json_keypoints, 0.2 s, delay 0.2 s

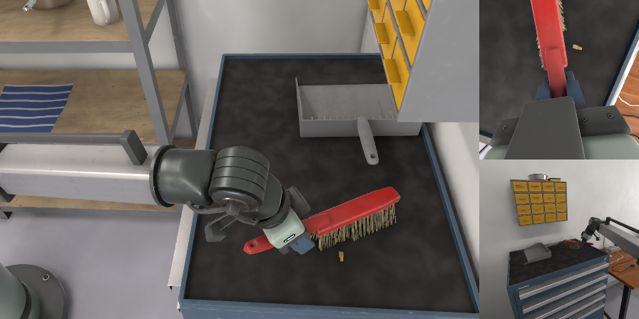R 892 637 40, 13 41 -90, 95 -30 0, 26. Camera 1136 344 644, -54 41 -74, 65 76 -6
{"arm": {"points": [876.6, 587.7, 148.5, 870.4, 643.8, 40.2, 914.4, 630.0, 40.3]}}

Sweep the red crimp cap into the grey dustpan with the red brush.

{"arm": {"points": [895.2, 579.0, 147.7, 883.1, 629.5, 39.1, 903.1, 630.6, 39.2]}}
